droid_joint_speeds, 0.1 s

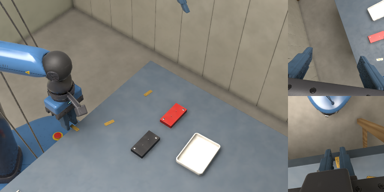R joints 9 -29 111 0 -82 -148, 245 -242 10, 0 0 -100, 66 75 0, 17. L joints -27 30 93 2 -93 134, 620 -72 303, 43 -27 -86, -88 -32 -34, 94. Torso joints 845. Camera 425 -960 931, 3 66 -75, 100 -4 0

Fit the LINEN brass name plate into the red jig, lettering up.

[0.00, 0.00, 0.00, 0.00, 0.00, 0.00, 0.92, 0.00, 0.00, 0.00, 0.00, 0.00, 0.00, 0.00, 0.000]
